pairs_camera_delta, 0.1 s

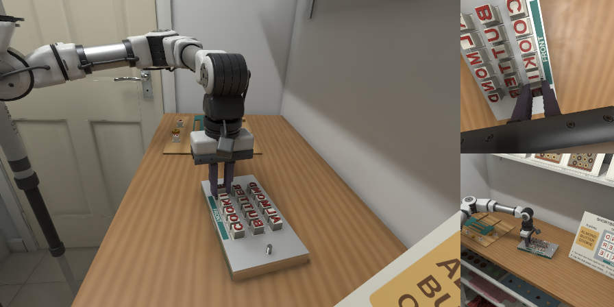R -20 70 485, -5 89 46, -95 10 -29, 17. Base. Camera 329, 5 -89 -45

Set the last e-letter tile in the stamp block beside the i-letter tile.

position x=+0 y=+5 z=+2 rotation rx=+0.0 ry=+0.0 rz=-0.1 grip=-17
